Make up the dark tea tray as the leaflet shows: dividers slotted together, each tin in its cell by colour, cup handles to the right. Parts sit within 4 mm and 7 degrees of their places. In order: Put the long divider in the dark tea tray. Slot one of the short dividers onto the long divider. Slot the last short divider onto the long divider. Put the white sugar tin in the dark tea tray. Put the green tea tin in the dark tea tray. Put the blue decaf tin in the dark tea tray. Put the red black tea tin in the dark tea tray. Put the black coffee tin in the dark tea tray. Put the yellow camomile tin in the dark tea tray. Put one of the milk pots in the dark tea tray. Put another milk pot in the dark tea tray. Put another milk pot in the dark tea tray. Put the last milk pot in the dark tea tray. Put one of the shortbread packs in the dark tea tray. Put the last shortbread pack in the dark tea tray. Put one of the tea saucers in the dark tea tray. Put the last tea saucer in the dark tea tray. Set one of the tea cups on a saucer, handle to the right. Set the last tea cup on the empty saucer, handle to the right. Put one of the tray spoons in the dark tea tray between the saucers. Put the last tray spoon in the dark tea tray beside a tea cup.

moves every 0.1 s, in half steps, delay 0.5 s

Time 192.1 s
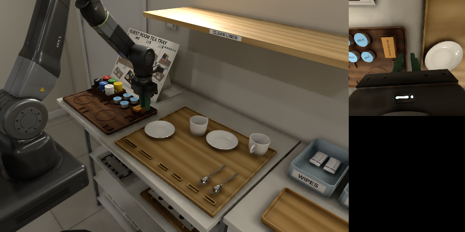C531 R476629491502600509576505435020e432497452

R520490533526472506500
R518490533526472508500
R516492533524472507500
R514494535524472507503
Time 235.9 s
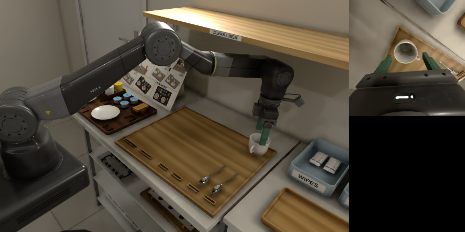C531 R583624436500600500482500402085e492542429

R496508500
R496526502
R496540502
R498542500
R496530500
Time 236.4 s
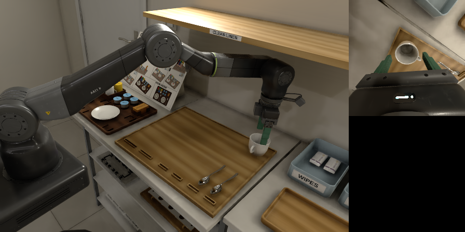C531 R583624436500600500482500402085e493544429

R496514500
hold
hold
R498496500500500500479
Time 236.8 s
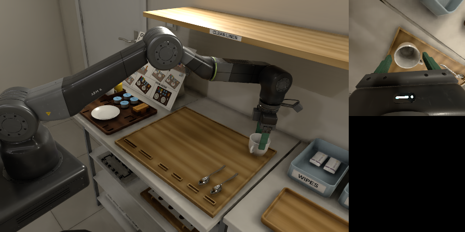C531 R583629437500600500482500402085e494546429

hold
hold
hold
R496498500
hold
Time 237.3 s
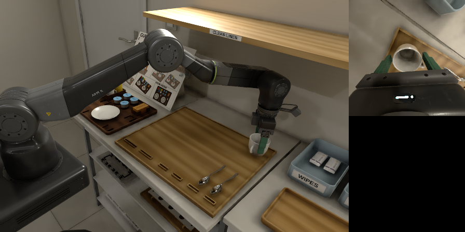C531 R583633437500600500482500402085e494547430

hold
R496498500500500500490
hold
hold
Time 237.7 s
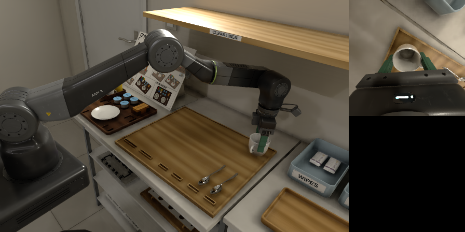C531 R583633437500600500482500402071e494548430

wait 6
R494498500
hold
hold
hold
R488478503500494500500
R475458509500486500500
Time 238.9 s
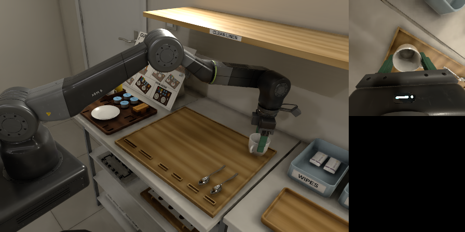C531 R583633437500600500482500402071e494547430

R445460521500478498500
R414476531500472500500
R396486536498470500500
R394490538500472500500
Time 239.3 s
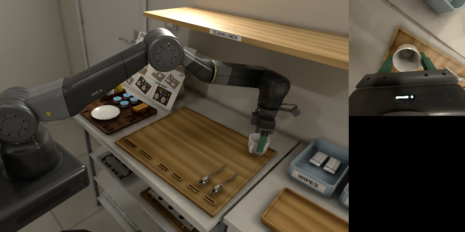C531 R582633437500600500483500402071e494547430

R394492538500472500500
R396492538500472502500
R396492538500472502500
R396492538500472500500
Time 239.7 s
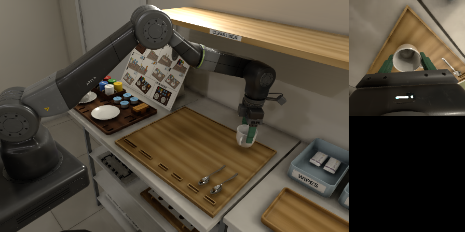C531 R569627442500600500501500400071e486532431

R394492538500472500500
R394492538500472502500
R396492538500470502500
R396492538500470500500
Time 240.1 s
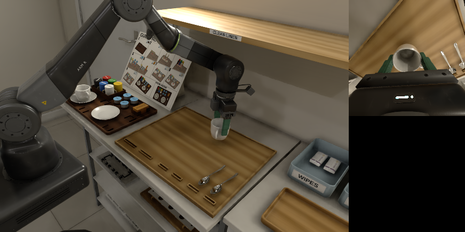C531 R549626449501600500519500402071e472516435

R394492538500472500500
R396492538500472500500
R396492536500472502500
R396494536500472502500
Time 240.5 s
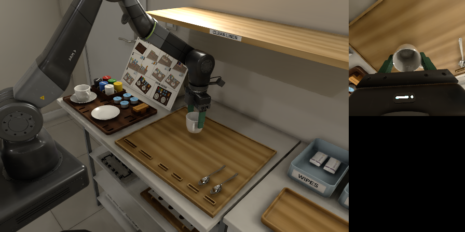C531 R523625459500600500543500409071e459505438

R396494538500472500500
R396494538500472500500
R396492538502472502500
R396494536502472502500
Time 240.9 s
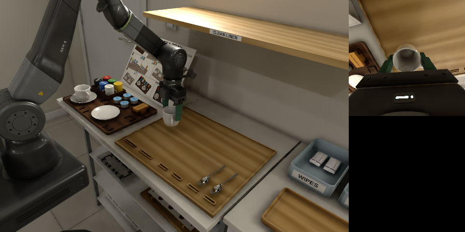C531 R501623467501600500561499421071e445497441

R396496536500470500500
R396496538500470500500
R396498538500472502500
R398498536500472502500
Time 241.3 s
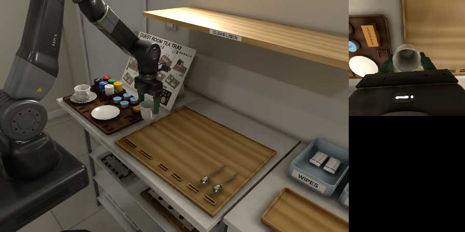C531 R478622476501600499577499436071e431492443

R400504536500472502500
R404514534502472502500
R430524526502474502500
R461528514500480500500
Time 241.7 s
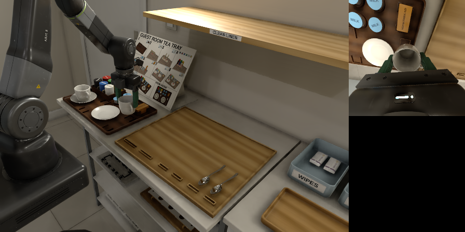C531 R455622484501600500589499455071e419489444

R486520505
hold
hold
hold
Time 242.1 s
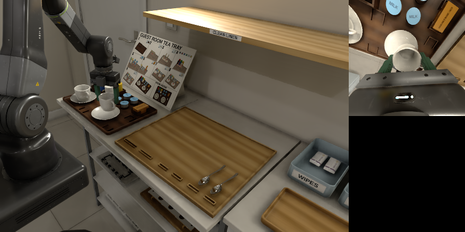C531 R434624492501600500597499475071e408489447

hold
hold
hold
R504498498
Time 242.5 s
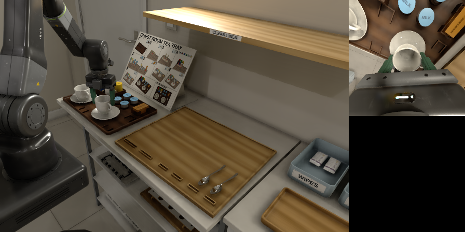C531 R431628493501600500598499481071e406490451

hold
R502500498
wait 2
R500506498500498502500
R500516498498498502500
R500522500498500502500
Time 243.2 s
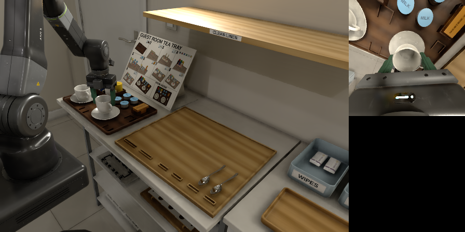C531 R432628493501600500598499481071e407490451

R498520500500500502511
R500512498500500500500
hold
hold
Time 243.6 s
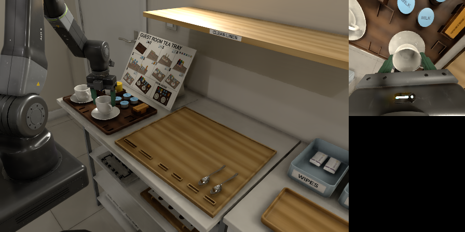C531 R432629493500600499598500481071e407491452

hold
hold
R500472498
R502444494500500500492
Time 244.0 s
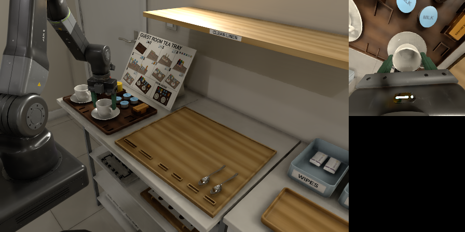C531 R432633493499600499598500481082e408493456

R515424485500504498500
R530422472498508498481
R553448453496510496500
R572482438496512496471
R580504433496512496500
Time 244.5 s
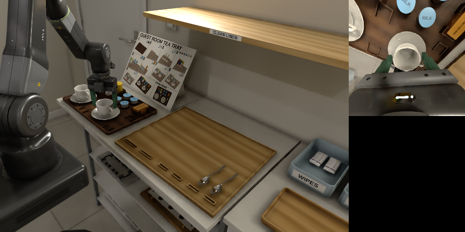C531 R432629493499600499598500481082e407492454

R582514431496512494490
R582518431496510494500
R582518431496510494490
R582516429494512494500
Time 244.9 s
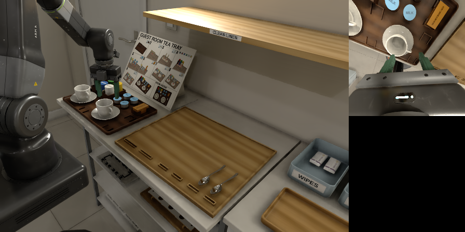C531 R441616486502600497597498476055e407486440

R580516431496512494489
R580518431496510494500
R580518431496510492495
R580518431496512492500
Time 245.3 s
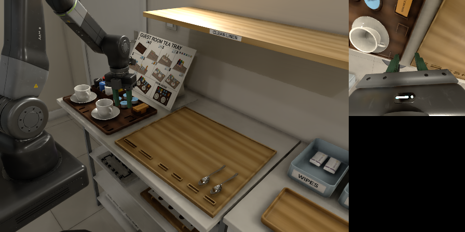C531 R458619471504600495594494467034e415486437

R580518431496512492500
R582518431496510494500
R582518433496510494500
R580518431496512492500
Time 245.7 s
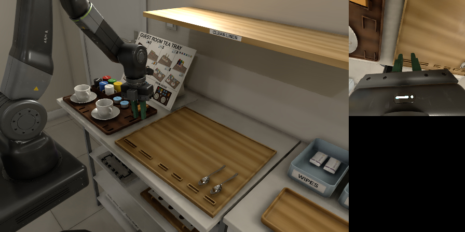C531 R474622458507599492591491461022e425487435

R580518431498512492500
R580516431498512494500
R580516433496510494500
R580518433496510492500
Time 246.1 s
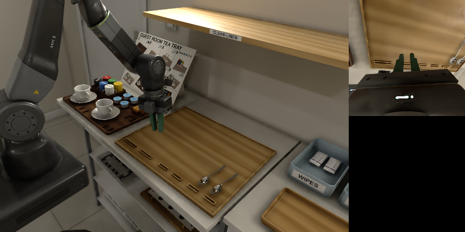C531 R494626441511599489587485453017e437491433

R580518433498510492500
R580518433498512492500
R576518434498512492500
R559518447496510492500
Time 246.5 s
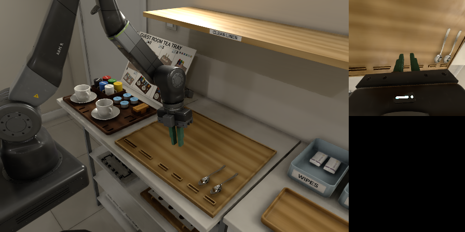C531 R511629426514598487581481445017e450496428

R540516464496508494500
R519510483498506496500
hold
R498498500500500498500
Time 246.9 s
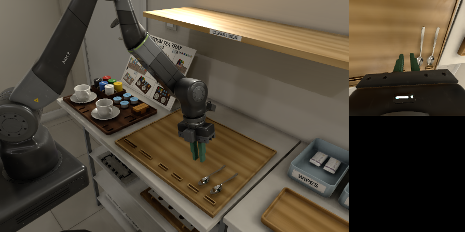C531 R529633411517597484575476439017e462502422

hold
R498500500
R500508498
R502516498
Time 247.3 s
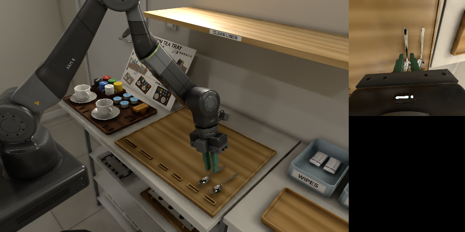C531 R537636405520596482571473435017e469507419

R502520498
R502516498
R500508498
hold
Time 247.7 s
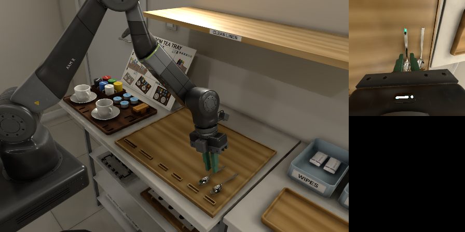C531 R537637405520596482571473435017e469507419

hold
R498498500500500500483
hold
hold
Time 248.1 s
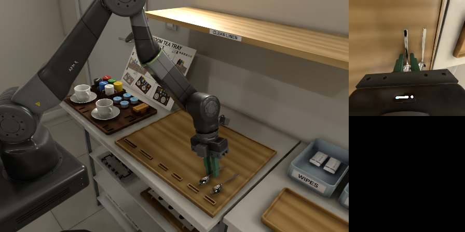C531 R538641404520596482571473435017e471510419

hold
hold
hold
hold
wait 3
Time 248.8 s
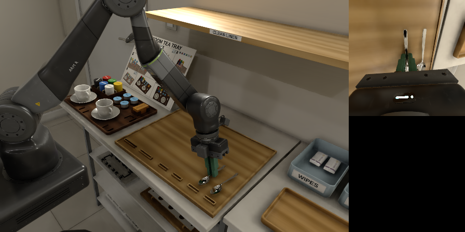C531 R538641404520596482571473435006e472510419

R494498500
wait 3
R496476502500496500500
R492456506500490502500
R479456515498478506500
R469468524496468508500
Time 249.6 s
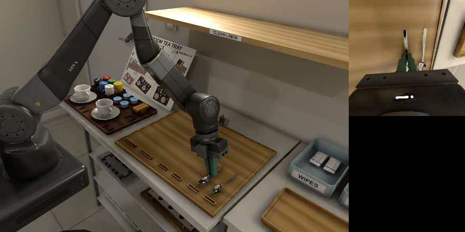C531 R538641404520596482571473435005e471510419

R456478535493464510500
R447484545493464510500
R443486549495464510500
R441486549495462510500
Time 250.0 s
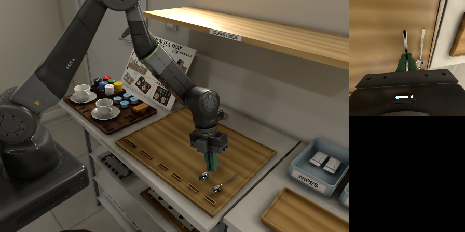C531 R537635405520596483575474440005e468507418

R441488549495462510500
R441488549496464508500
R441488549498464508500
R441488549497462510500
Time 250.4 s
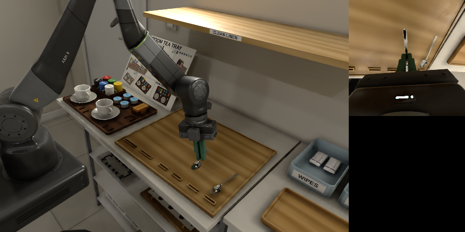C531 R527631414518597483590477464005e461502422

R441488549495462510500
R441488549498464508500
R443488549498464508500
R441488549497462510500
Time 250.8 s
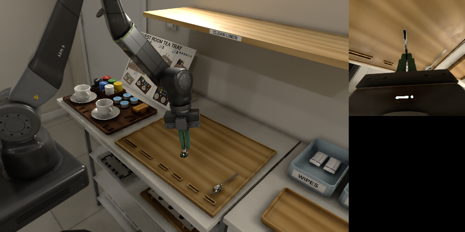C531 R515628424516597485598482491005e453497426

R441488549498462508500
R441490547498464508500
R443490547498464508500
R443488549498462508500
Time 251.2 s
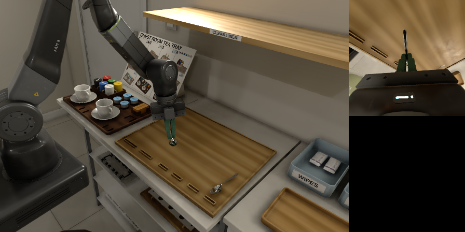C531 R502626435514598486597489520005e444493430

R443488549500462508500
R443488549500464508500
R441490547500464508500
R441488547500462508500
